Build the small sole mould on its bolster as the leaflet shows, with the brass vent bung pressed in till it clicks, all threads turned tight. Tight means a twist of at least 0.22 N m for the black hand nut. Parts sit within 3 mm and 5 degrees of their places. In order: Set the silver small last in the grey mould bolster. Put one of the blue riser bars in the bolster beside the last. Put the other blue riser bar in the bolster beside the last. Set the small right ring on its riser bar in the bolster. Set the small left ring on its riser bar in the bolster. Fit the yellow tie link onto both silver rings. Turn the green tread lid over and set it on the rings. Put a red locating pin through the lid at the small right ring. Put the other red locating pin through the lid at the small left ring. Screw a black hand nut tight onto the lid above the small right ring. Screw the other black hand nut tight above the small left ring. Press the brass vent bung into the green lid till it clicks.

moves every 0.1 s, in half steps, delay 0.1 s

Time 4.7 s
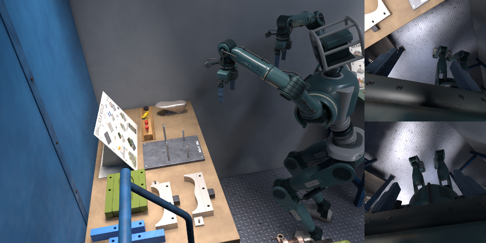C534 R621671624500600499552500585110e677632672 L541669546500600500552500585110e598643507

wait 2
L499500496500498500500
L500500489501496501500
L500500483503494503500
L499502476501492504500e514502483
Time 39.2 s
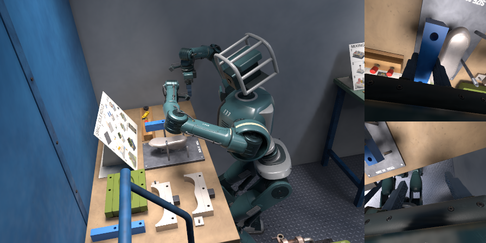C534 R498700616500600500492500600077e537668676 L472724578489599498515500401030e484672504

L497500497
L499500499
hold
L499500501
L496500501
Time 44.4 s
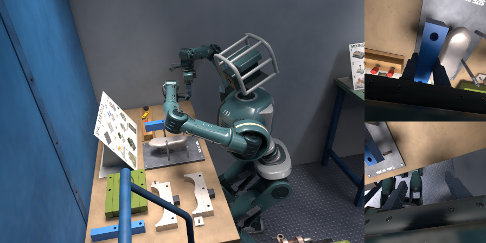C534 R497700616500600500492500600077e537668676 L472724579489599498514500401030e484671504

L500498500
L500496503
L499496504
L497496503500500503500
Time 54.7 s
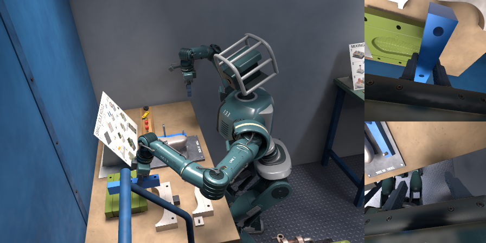C534 R497700616500600500492500600077e537668676 L442723475467594494515499401030e515684429

L552460612
L554464613e460458545
L554470613e458456554
L554474613501500501500e455460562
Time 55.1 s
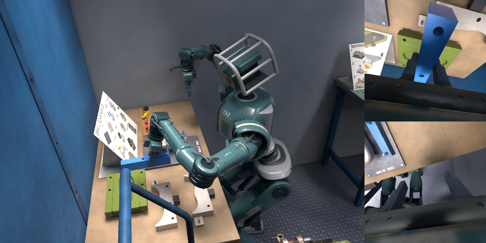C534 R497700616500600500492500600077e537668676 L453715499467594494515499401030e507677437

L555478615e453462572
L555484615e455460582
L554494613e459462589
L548502605e466468590
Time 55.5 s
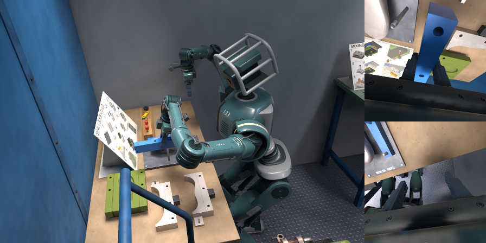C534 R497700616500600500492500600077e537668676 L465711524467594495515500401030e497669453

L537512579
L524518550
L511512523
hold
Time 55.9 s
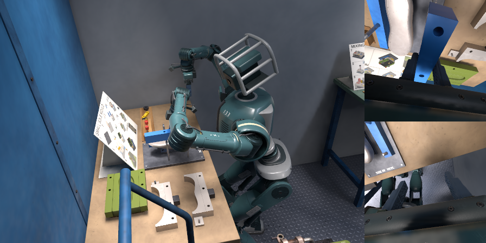C534 R497700616500600500492500600077e537669676 L473714541467594495515500401030e491665468

hold
hold
L499504499499500504500
L497512497
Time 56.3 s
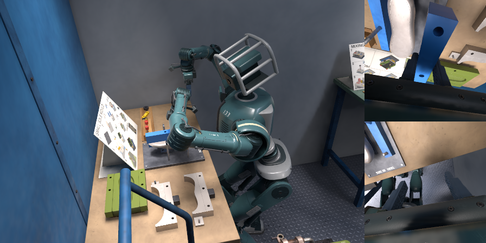C534 R497700616500600500492500600077e537669676 L474715542467594495515500401030e490665469

L499516499
L499516499499500501500
L500520500
L500526500
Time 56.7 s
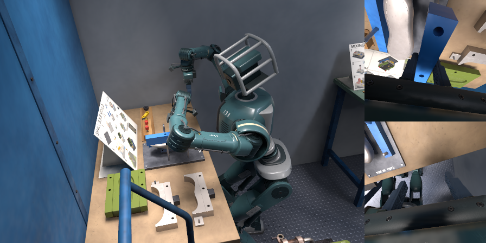C534 R498700616500600500492500600077e537669676 L473719542465594495515500401030e490667469

L497522500
L496506501
L497498500
L497498497
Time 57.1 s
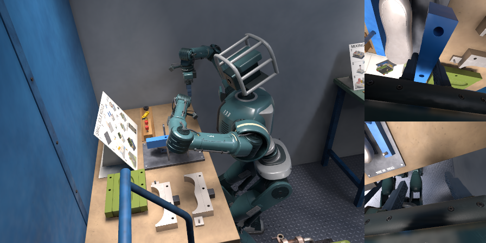C534 R498700616500600500492500600077e537669676 L473723542466594495515500401030e489669469

L499496496
L500496497
L500496500
L500498503
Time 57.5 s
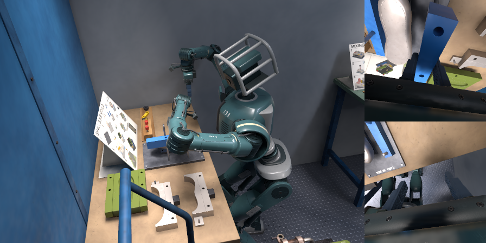C534 R497700616500600500492500600077e537669676 L473724542466594495515500401030e489669469

hold
L497498503
L497498500
L496500499
L499500496
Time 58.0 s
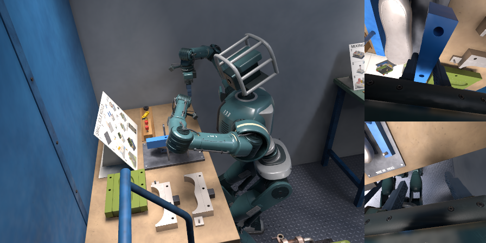C534 R497700616500600500492500600077e537669676 L473724542466594494515499401030e488669470

hold
L500504497
L499506499
hold
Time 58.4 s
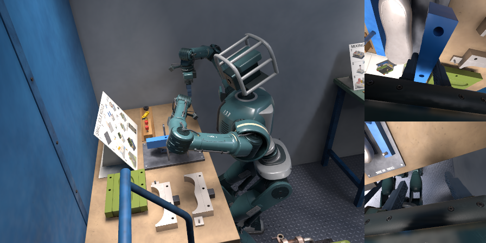C534 R497700616500600500492500600077e537669676 L473724542465594495515500401030e489669469

L499506499
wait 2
L499502499
L499498499
hold
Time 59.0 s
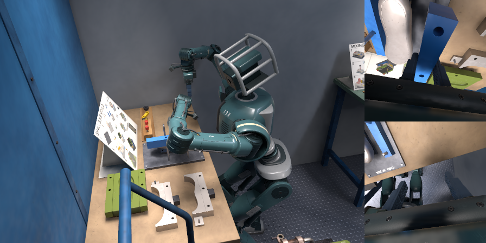C534 R497700616500600500492500600077e537669676 L473724542465594495515500401030e489669469

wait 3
L500500497
L501500499
L500500500
hold
